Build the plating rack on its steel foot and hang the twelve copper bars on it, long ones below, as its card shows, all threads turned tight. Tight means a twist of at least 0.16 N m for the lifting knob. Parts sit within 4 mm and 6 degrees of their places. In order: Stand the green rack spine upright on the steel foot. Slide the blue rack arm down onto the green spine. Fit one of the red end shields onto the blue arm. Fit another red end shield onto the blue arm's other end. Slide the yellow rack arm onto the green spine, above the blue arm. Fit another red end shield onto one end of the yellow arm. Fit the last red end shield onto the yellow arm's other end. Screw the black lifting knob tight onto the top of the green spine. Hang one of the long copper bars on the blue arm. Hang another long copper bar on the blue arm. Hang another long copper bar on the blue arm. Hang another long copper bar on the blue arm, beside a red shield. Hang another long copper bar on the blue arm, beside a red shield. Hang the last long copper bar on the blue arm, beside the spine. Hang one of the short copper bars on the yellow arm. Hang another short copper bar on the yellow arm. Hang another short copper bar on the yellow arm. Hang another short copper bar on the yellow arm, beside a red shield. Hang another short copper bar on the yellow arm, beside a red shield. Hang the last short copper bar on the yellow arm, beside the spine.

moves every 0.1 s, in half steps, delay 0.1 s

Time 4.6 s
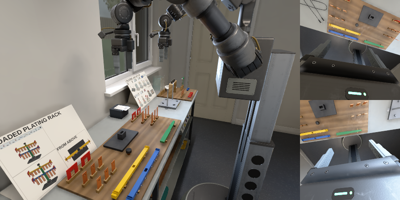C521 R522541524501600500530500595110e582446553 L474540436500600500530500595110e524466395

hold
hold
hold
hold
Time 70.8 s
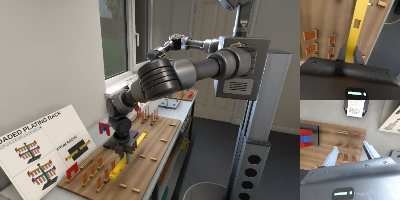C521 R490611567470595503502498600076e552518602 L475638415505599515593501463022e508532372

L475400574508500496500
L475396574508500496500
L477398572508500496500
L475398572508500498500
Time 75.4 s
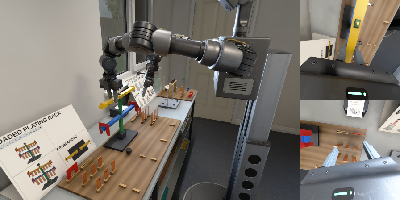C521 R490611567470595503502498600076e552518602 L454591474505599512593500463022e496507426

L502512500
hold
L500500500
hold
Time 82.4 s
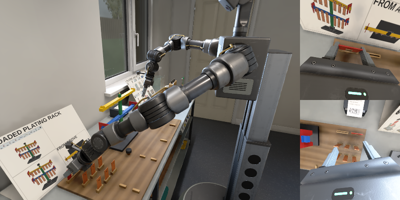C521 R490611567470595503502498600076e552518602 L413651411437573525537500593063e509564387

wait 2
L500480500
L502458502500502500500
L508430508500512500500
L518416518500524500500
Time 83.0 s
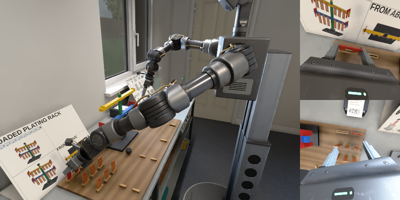C521 R490612567470595503502498600076e552518602 L413646411437573526538500592063e509561384

L524414524500536500500
L528420530500542500500e502436462
L530426532500544500500
L530428532500546498500
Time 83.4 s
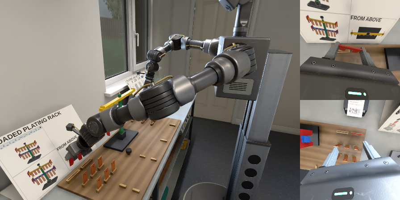C521 R490611567470595503502498600076e552518602 L418630416444573539558501581063e510550374

L530428530500546498500
L530428530500546498500
L530430528500544500500
L530430530500546500500
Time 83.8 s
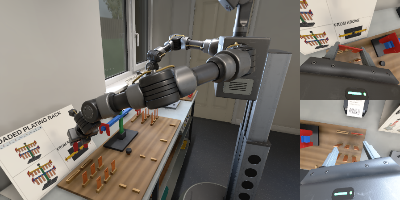C521 R490611567470595503502498600076e552518602 L424616422459574554580500560063e510540371

L532432530498546498500
L532430532498546498500
L532432532500544498500
L530432534500544500500
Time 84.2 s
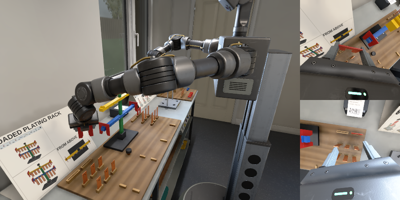C521 R490611567470595503502498600076e552518602 L430603427477574563594501534063e508531372

L530432536500544500500
L532434538500544500500
L532434542500546498500
L532436546500546498500
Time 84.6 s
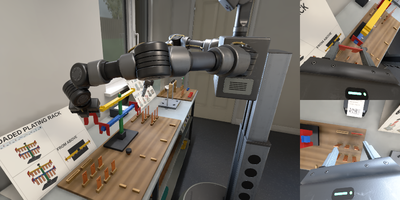C521 R490611567470595503502498600076e552518602 L436590434496574567600501505063e505521378

L530438550500544500500
L530446554500542500500
L528454554500536500500
L522466550500530498500e488468556
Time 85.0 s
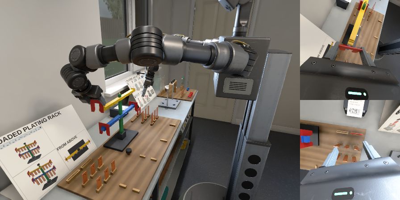C521 R490611567470595503502498600076e552518602 L442579444516574565597500476063e500512390

L516480540500522498500e492478540
L510488530500514500500e494490530
L506496518
L502498508500502500500
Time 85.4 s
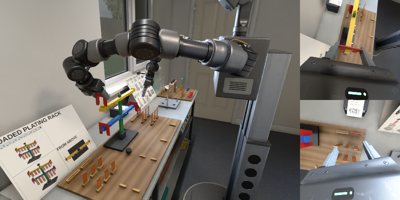C521 R490612567470595503502498600076e552518602 L445575451525574562593500463063e499507399

hold
hold
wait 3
L502514500502500500500
L502532500
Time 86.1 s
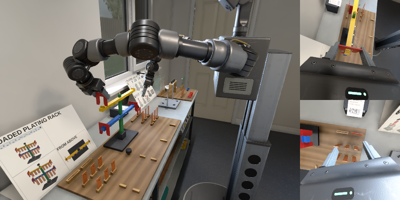C521 R490611567470595503502498600076e552518602 L445575452525574562593500463063e498508400

L502550500
L498554500
L498548500
L500536502
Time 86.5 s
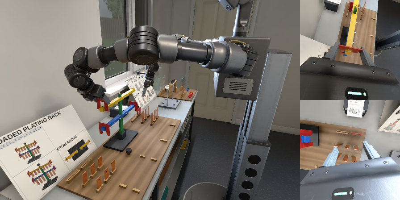C521 R490611567470595503502498600076e552518602 L445583452525574563593500463063e497513400

L502526502
L502520500
hold
L500504500
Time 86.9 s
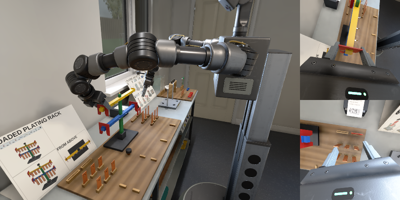C521 R490611567470595503502498600076e552518602 L445589452525574563593500463063e497517401

hold
hold
hold
L500500500500500500513
hold
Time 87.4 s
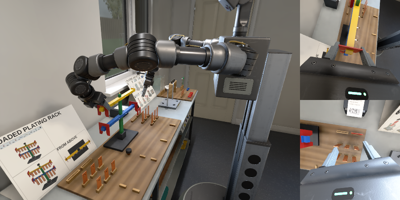C521 R490611567470595503502498600076e552518602 L445590452525574563593500463063e497517401

hold
hold
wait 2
R498512504500504502500 L496486486
R494528510500512504500 L492476472
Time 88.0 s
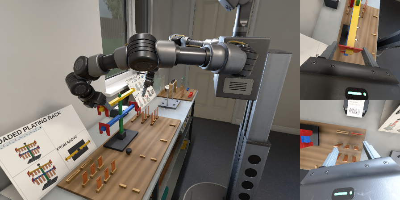C521 R490611567470595503502498600076e552518602 L445590452525574563593500463076e497517401

R490554518500520504500 L492472456496494496500
R486570522498528506500 L500484452492486494500
R486582526498532506500 L514512458486474490500
R486580528500532508500e492560486 L530538474482468488500
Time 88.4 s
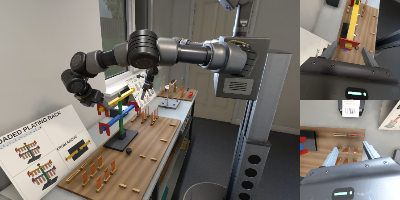C521 R488620570468594506514498599076e551525601 L444586445524575562594497467076e498514398

R488568524500528508500 L538552484478466488500
R490558520500522506500 L540554486478466488500
R494542514500516504500 L542552488478466488500
R496528510500510502500 L544554490478466486500e516512460
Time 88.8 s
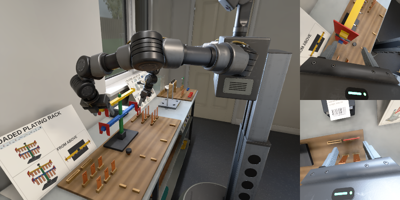C521 R486634574466593512532500595076e550536599 L450594441517581556599487490076e501516387

R498512506 L542554490480466488500
L544552488480466488500
R500500502 L546550488478466488500
L548550490478466486500
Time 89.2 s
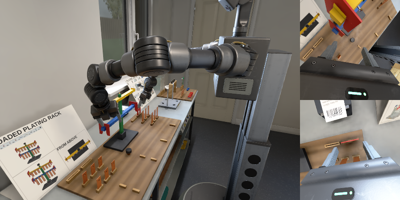C521 R485638576465593513537500593076e550539598 L458605439511587548597479515076e504519379

L548550492480466486500
L548548492480464488500
L548546494480466488500
L548542494480468488500
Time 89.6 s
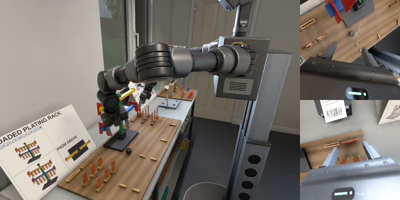C521 R485638576465593513537500593076e550539598 L468615437509592537588475541076e506523376

L544536496482472490500
R500500500 L536526498486478492500
L528520500490484494500
L518514500494490496500
